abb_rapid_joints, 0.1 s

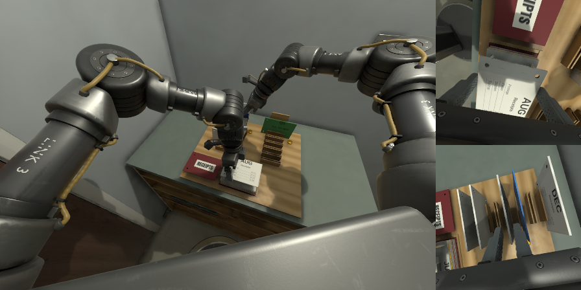R joints 103 37 -112 83 -50 17 82, 653 -236 164, 22 38 -90, 87 -50 0, 20. L joints 102 -17 -111 89 -58 14 -103, 409 -133 100, -7 -12 -99, 86 -50 0, 104. Torso joints 801. Base. Camera 125 -14 611, 62 -11 -78, -18 -98 0
T_ROB_R: MoveAbsJ [102.6,36.6,-112.1,82.9,-50.3,16.8,82.3], vmax, fine, tool0;
T_ROB_R: g_MoveTo 20.0;
T_ROB_L: MoveAbsJ [101.9,-16.6,-111.1,88.6,-57.7,13.6,-102.7], vmax, fine, tool0;
T_ROB_L: g_MoveTo 104.0;
Set_torso [800.8];
Set_base [0.0,0.0,0.0];

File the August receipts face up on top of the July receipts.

T_ROB_R: MoveAbsJ [102.5,36.6,-112.1,82.9,-50.2,16.7,82.4], vmax, fine, tool0;
T_ROB_L: MoveAbsJ [102.0,-16.8,-111.2,88.5,-57.8,13.7,-102.7], vmax, fine, tool0;
T_ROB_L: g_MoveTo 94.1;
